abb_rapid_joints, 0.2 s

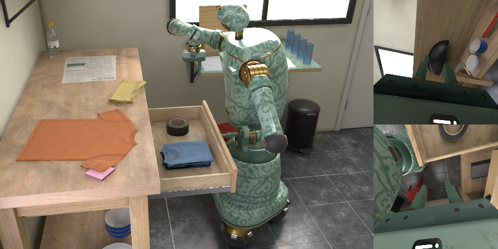R joints 115 32 -76 137 -110 118 -23, 326 -102 968, 0 0 -100, 100 1 0, 45. L joints 11 60 -102 128 -57 -126 66, 242 246 769, 100 0 0, 0 0 -100, 33. Torso joints 201. Base. Camera 678 1768 1737, -15 -86 -49, -99 16 1
T_ROB_R: MoveAbsJ [115.2,31.9,-76.4,137.2,-109.8,118.4,-22.9], vmax, fine, tool0;
T_ROB_R: g_MoveTo 44.7;
T_ROB_L: MoveAbsJ [11.0,60.0,-101.9,127.6,-56.6,-125.8,65.5], vmax, fine, tool0;
T_ROB_L: g_MoveTo 33.2;
Set_torso [201.3];
Set_base [0.0,0.0,0.0];

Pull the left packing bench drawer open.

T_ROB_R: MoveAbsJ [115.2,32.0,-76.3,137.3,-109.8,118.4,-22.9], vmax, fine, tool0;
T_ROB_L: MoveAbsJ [10.1,60.1,-102.5,127.4,-57.4,-126.4,64.9], vmax, fine, tool0;
T_ROB_L: g_MoveTo 23.2;
Set_base [-0.2,0.0,0.0];
